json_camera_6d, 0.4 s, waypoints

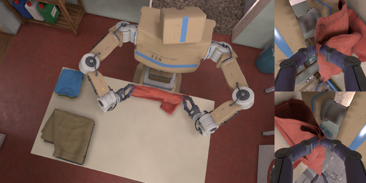R -28 -21 1185, 62 -39 68, 15 -79 -59, 0, tips 0 -9 143, 0 7 143. L 297 51 1158, -29 -62 73, -14 78 61, 1, tips 0 6 146, 0 -11 148. Base. Camera 1263, 0 -27 -96
{"right": {"position": [-0.028, -0.021, 1.185], "rotation": [-0.772, -0.470, 0.428, 0.151, -0.790, -0.594], "gripper": 0.000, "thumb": [0.000, -0.009, 0.143], "index": [0.000, 0.007, 0.143]}, "left": {"position": [0.297, 0.051, 1.158], "rotation": [0.946, -0.071, 0.317, -0.145, 0.781, 0.608], "gripper": 0.001, "thumb": [0.000, 0.006, 0.146], "index": [0.000, -0.011, 0.148]}, "base": [0.000, 0.000, 0.000]}

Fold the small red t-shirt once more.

{"right": {"position": [-0.031, -0.004, 1.197], "rotation": [-0.772, -0.460, 0.438, 0.150, -0.802, -0.578], "gripper": 0.000, "thumb": [0.000, 0.014, 0.130], "index": [0.000, -0.026, 0.121]}, "left": {"position": [0.293, 0.072, 1.169], "rotation": [0.945, -0.059, 0.320, -0.148, 0.798, 0.584], "gripper": 0.000, "thumb": [0.000, -0.010, 0.138], "index": [0.000, 0.013, 0.136]}, "base": [0.000, 0.000, 0.000]}
